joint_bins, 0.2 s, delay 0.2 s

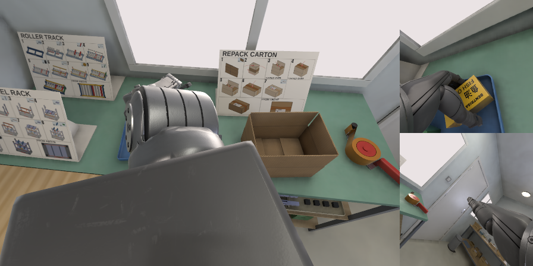R joints -6 77 -22 104 29 13 37, 504 -339 1099, 56 31 -77, 67 37 64, 25, tips 47 87 63, 22 121 82, 4 129 85, -15 122 82, -34 104 71. L joints -22 47 28 40 35 -40 64, 116 750 842, 10 -11 -99, 28 -95 14, 64, tips 13 -1 105, 18 -78 105, 3 -77 106, -10 -78 102, -23 -79 90. Torso joints 919. Base. Head 75 57. Camera 70 68 1576, 14 53 -83, 97 -26 0

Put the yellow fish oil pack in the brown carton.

128 128 128 128 128 128 128 80 128 128 128 128 128 128 128 128 128 128 128 128 128 128 128 128 128 128 128 128 128 128 105 128 125 128 128 128 128 128 125 128 128 128 128 128 127 129 128 128 128 128 128 128
